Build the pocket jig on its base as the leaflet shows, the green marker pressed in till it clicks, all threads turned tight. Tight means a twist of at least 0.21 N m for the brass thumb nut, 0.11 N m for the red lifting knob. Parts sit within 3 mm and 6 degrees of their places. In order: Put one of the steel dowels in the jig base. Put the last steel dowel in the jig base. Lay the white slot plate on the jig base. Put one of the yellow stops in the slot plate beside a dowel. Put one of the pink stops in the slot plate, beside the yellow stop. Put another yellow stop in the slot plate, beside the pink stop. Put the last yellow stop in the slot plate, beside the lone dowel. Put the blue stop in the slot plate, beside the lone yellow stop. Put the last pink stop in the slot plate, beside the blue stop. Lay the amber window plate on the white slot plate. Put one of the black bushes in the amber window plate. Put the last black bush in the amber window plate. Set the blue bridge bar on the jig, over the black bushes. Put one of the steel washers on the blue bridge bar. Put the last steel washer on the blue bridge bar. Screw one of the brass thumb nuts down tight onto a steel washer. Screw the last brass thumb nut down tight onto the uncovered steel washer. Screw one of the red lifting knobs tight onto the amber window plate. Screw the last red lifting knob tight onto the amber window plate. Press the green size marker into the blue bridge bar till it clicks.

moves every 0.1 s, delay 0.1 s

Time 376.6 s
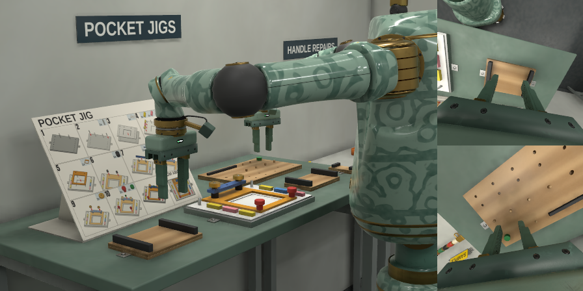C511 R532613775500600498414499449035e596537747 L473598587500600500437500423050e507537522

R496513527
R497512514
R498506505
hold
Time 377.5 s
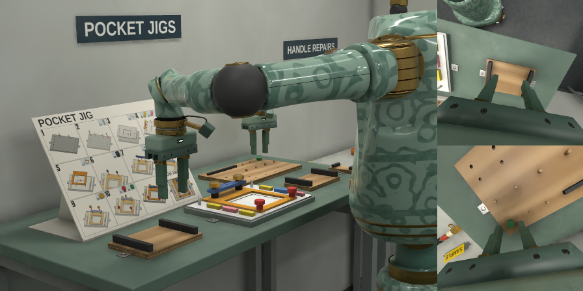C511 R531618786499600499414498449035e585542743 L473598587501600500437500423050e507537522

R500512500
R500510500
R500505500
hold
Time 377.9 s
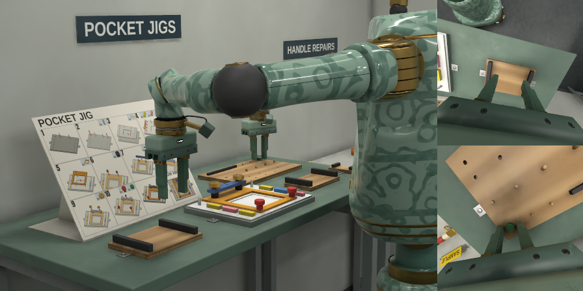C511 R531623786499600498414498449029e582545741 L473598587501600500437500423050e507537522

hold
R500499499501500500471
hold
R501500500
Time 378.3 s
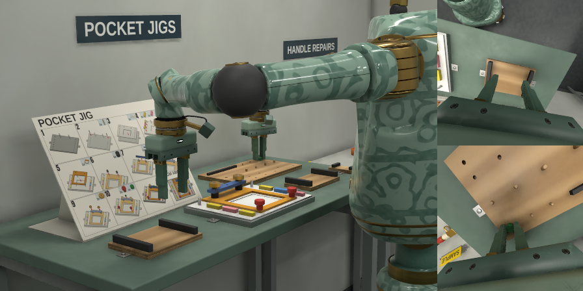C511 R530623786499600499414499449016e583545742 L473598587501600500437500423050e507537522

hold
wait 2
R500497500
R500487500
R500475499
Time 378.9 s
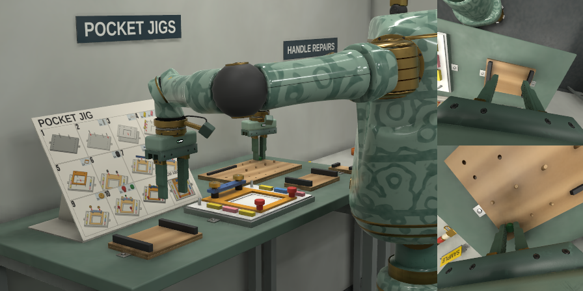C511 R530623786499600499414499449016e583545742 L473598587501600500437500423050e507537522

R499463493
R497459484
R494468470
R490482457e512484505
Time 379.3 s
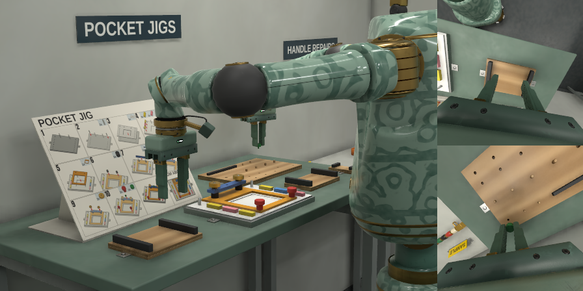C511 R530609783499600500414499449016e589537745 L473598587501600500437500423050e507537522

R488492451e507487502
R488497448
R488499447
R487500447
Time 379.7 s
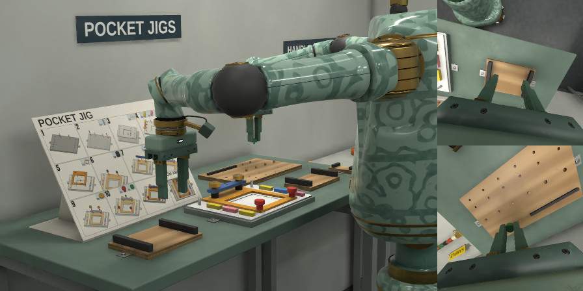C511 R525604763499600500414499448016e593532747 L473598587501600500437500423050e507536522

R487500447
R487500447
R488499448
R488499448
